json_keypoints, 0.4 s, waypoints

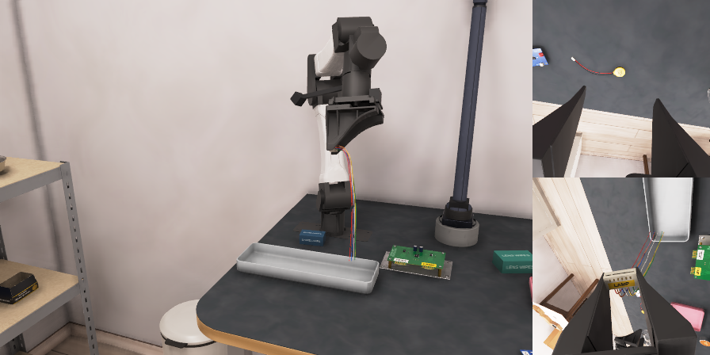R 284 -240 286, 48 10 -87, -88 2 -48, 31. L 399 294 124, 11 2 -99, -2 100 2, 75. Camera 1215 23 530, -87 -38 -30, -39 92 -3
{"right": {"points": [226.9, -252.2, 391.1, 306.8, -240.8, 298.5, 261.6, -239.6, 274.0]}, "left": {"points": [385.3, 291.2, 243.5, 398.2, 341.1, 125.2, 399.8, 246.1, 123.5]}}

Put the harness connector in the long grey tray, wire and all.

{"right": {"points": [226.9, -253.3, 391.0, 302.3, -241.2, 296.2, 265.9, -241.1, 276.3]}, "left": {"points": [385.3, 291.2, 243.5, 398.2, 341.0, 125.2, 399.7, 246.1, 123.5]}}
